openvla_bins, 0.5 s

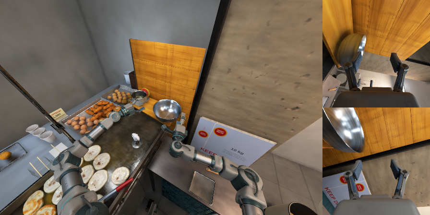R 127 71 706, 23 -63 74, 25 -70 -67, 75. L -142 -30 815, 75 -42 51, -12 -84 -53, 75. Base. Camera 1592, 0 -74 -67

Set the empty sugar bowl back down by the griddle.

128 128 127 128 128 128 199 128 127 128 128 128 128 198 128 128 128
